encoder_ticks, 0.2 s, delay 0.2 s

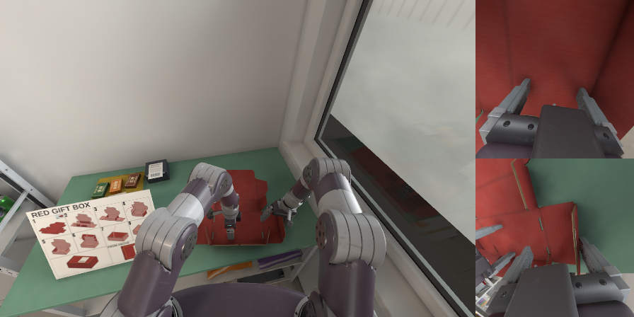R joints 7 47 35 78 43 30 -47, 458 -163 57, -1 34 -94, 2 -94 -34, 93. L joints -22 57 26 78 0 18 -69, 444 34 15, 0 0 -100, -100 1 0, 93. Torso joints 791. Base. Camera 23 -1 871, 72 1 -69, 1 -100 0
2128,2579,2451,2936,2534,2386,1509,93,1799,2698,2345,2940,2053,2257,1264,93,791,0,0,2048

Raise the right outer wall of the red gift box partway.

2118,2571,2456,2940,2545,2387,1509,93,1801,2711,2345,2931,2059,2254,1257,94,790,0,0,2048
